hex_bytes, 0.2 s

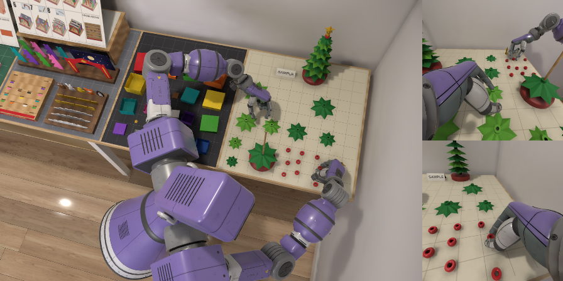R 313 1422 430, -32 89 32, 71 0 71, 6, tips 16 31 125, 16 60 126, 6 43 74, -10 40 67. L 87 1366 633, -2 82 -58, -100 0 4, 23, tips 15 -21 124, 15 -73 125, 7 -44 73, -10 -40 65. Base. Camera 1437, -7 93 36, 100 8 0

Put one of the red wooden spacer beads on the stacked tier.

8CF7B472B800800800FFF80381A7ED7FE7E47EB7F77FF7E38008007DF5ED83E6EE8247EE7DCC4180080080080080080080080D804800800800800800800
